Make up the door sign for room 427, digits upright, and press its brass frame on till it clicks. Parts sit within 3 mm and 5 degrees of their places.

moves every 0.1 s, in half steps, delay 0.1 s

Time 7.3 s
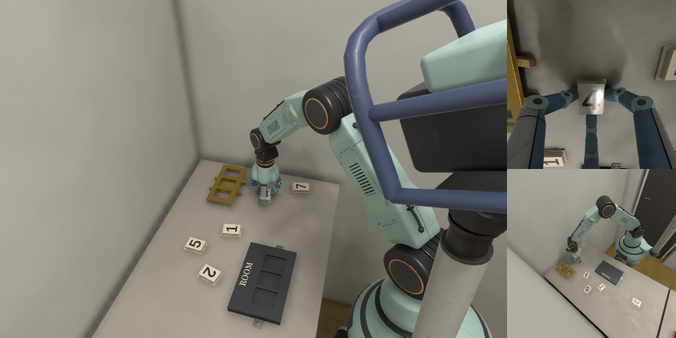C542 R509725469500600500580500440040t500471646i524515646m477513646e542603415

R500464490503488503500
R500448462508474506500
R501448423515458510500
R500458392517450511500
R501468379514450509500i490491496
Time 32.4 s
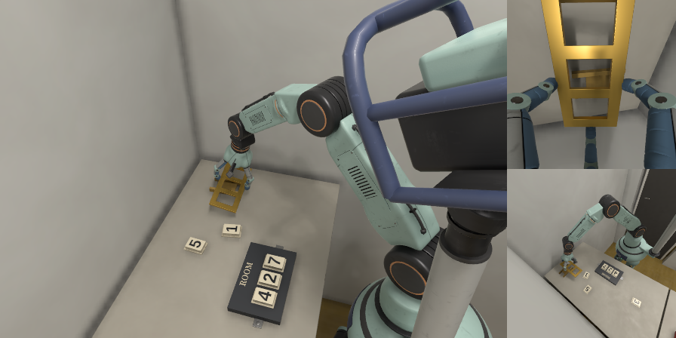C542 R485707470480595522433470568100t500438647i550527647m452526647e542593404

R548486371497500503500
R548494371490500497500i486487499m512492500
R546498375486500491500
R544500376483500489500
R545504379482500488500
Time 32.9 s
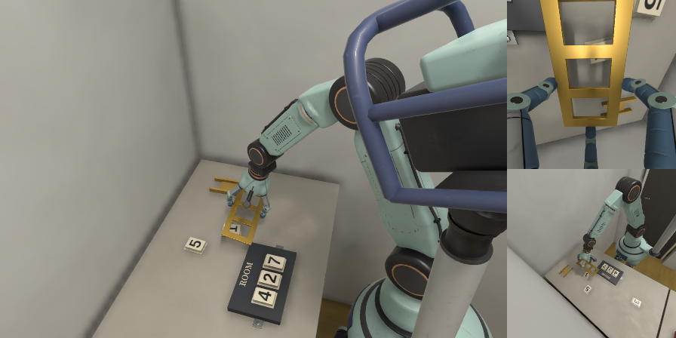C542 R498705436482597517433475570100t500437647i551526647m452526647e552579386

R545508379481500482500
R544514376479500478500t500514501i486487499m510492500
R542522379480502474500
R541532384482502472500
R530544416485500480500
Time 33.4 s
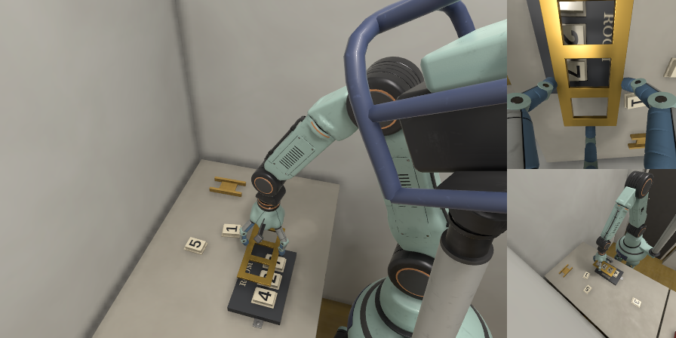C542 R508708406498600504431496573100t500437647i551526647m452525647e554575378

R517550454492500488500
R507538482
R502522494497500497500t500516500i487487499m509492499
hold
hold
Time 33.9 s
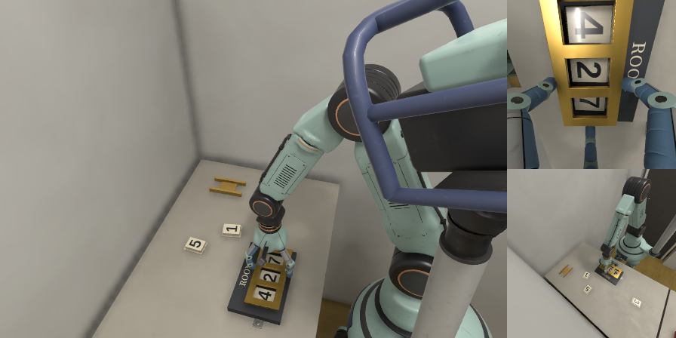C542 R512717397506600499431505573100t500437647i551526647m452525647e547579379

Rt501514500
hold
R500500500
R499506502497502500500t501516500m508492499
R497512500496502502500
R497512500497502503500
R500508500t501514501
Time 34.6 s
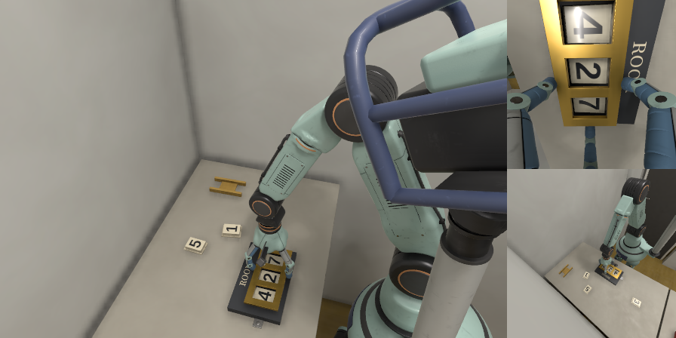C542 R512719397506600497432506573100t500437647i551526647m452525647e545580380

R503504500
R504500498
R504502498500500503500t501516500m507493500
R503504500501500508500
R502506501501500508500
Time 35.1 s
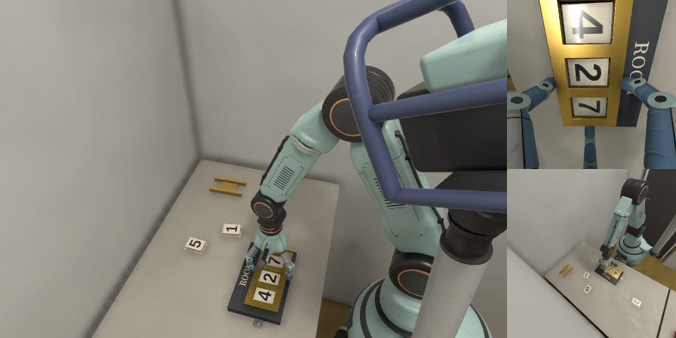C542 R512721397503600497432504574100t500436647i551525647m452524647e545580381

R500506500502500504500t501512501i490490500m506494500
R498506499t500504500i496496500m502498500
Rt500499500i501500500m499501500
R500504500t500497500i503501500m498502501
Rt500496500i505502500m496503501
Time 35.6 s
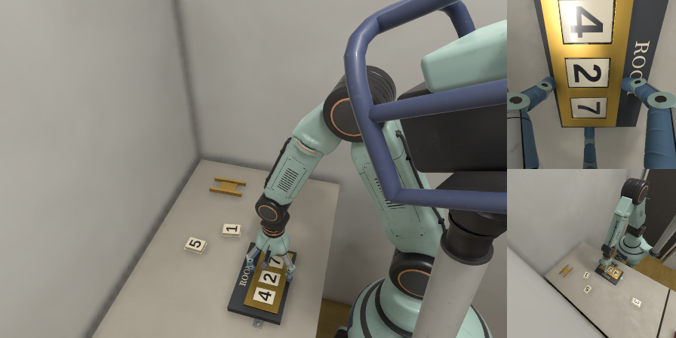C542 R512721397500600499432501574103t500434647i551526647m451524646e545580380

Rt500494500i508506500m489509501
Rt500498500i505506500m488511500
Rt500501500m487512499
Rt500503500m495506499
Ri500502500m501500500
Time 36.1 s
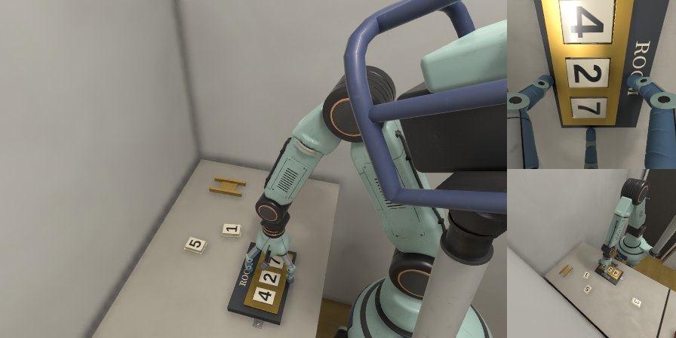C542 R512722397500600499432501573122t500431647i559532647m438535647e545580381

Rt500501500m503498500
Ri500502500m503498500
hold
Ri500502499
hold
R500500500
R500488500
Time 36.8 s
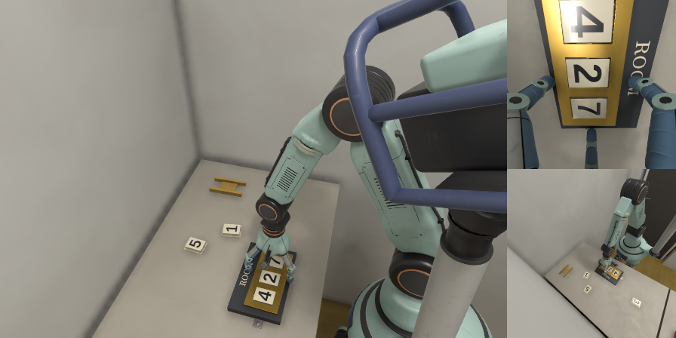C542 R512722397500600498432501574119t500432647i558534646m441534647e545580381

R500476497500502500500t500505500i495497501m504497500
R502476488500514500500t500512500i488493501m510494500
R502482478500528500500i489493501m510494500
R501488464501544498500t500507500i490494500m510494500
R501494454501554498500t500504500i497497500m504498500
